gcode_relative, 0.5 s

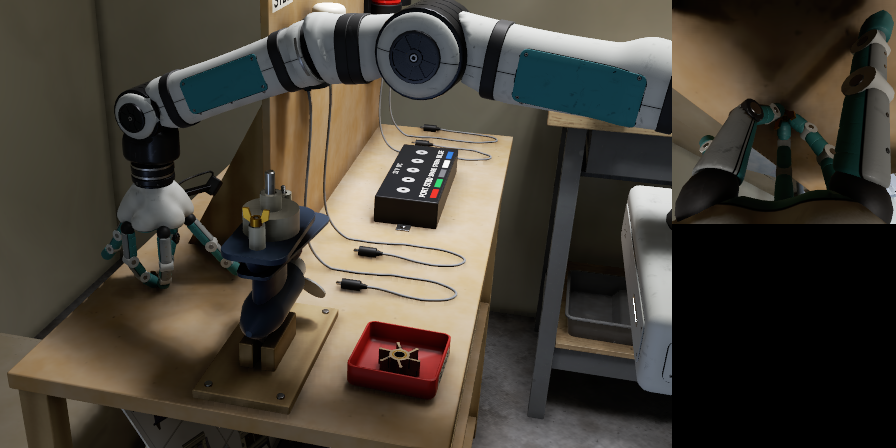R 792 -111 15, 0 0 -100, -2 100 0, 10, tips 0 -13 146, 105 -34 136, 8 11 147, -8 11 147, -102 -33 138. Base. Camera 278 882 606, 22 -88 -42, -97 -25 2

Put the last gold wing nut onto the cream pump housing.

G91 G1 X-11.0 Y13.1 Z48.6 A0.0 B0.0 C-11.9 S0.0
